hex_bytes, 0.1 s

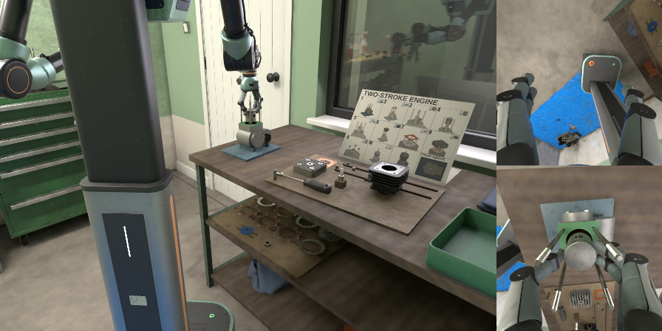R 0 353 1420, -1 100 2, 74 -1 68, 39, tips 0 -28 145, 12 28 147, -12 28 147. L -534 305 1134, 1 100 0, 100 -1 -8, 126, tips 0 75 145, 12 -74 147, -12 -74 147. Base. Camera 540, -1 40 92, 100 2 0

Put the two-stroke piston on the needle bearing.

800800800800800800A7B80080080080081E80280081D802800800800800800800000800800800800800800800800800800800800
